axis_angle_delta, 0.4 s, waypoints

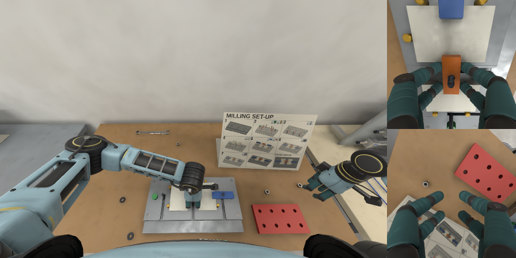R 271 -450 158, 0 0 -100, -57 82 0, 22, tips 19 -19 131, 19 19 131, -19 19 131, -19 -19 131. L 269 0 65, 0 0 -100, -100 0 0, 26, tips 19 21 130, 19 -21 131, -19 -21 130, -19 21 131. Base. Head 0 50. Camera 129 -2 668, 65 0 -76, 0 -100 0

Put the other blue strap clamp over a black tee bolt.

right position: 0.0 0.0 0.0; rotation: -0.05 1.00 0.05 0.1; gripper: 2.2; middle: 0.0 0.0 0.0; ring: 0.0 0.0 0.0
left position: 0.0 0.1 1.6; rotation: 0.08 0.04 1.00 0.5; gripper: 3.2; thumb: 0.0 0.3 0.0; index: 0.0 -0.3 0.0; middle: 0.0 -0.3 0.0; ring: 0.0 0.3 0.0
base: 0.0 0.0 0.0
